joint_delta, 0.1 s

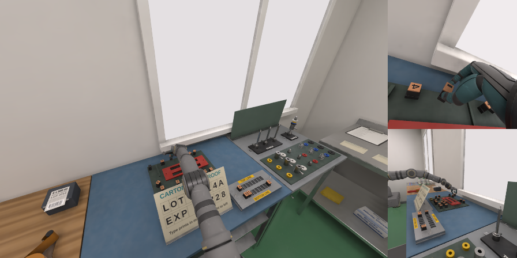R joints 8 73 -5 39 21 20 5, 763 -74 71, 27 24 -93, 90 -40 15, 9, tips 13 23 104, 13 52 105, 6 36 55. Torso joints 587. Base. Head -26 31. Camera 21 119 742, 77 -38 -52, -45 -90 0

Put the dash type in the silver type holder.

R603412621619520511356491t501516495i502485494m500500499
